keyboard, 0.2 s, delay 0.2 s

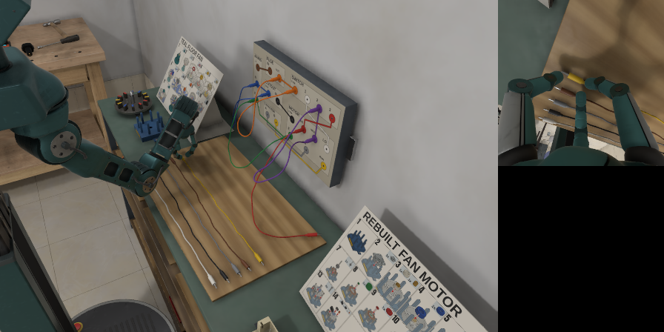R -226 873 1133, -1 100 1, 52 2 -85, 32, tips 0 -40 152, 14 8 153, -14 8 152. Base. Camera 1766, 1 63 77, 100 -2 0

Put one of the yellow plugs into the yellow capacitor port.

> f8 x1
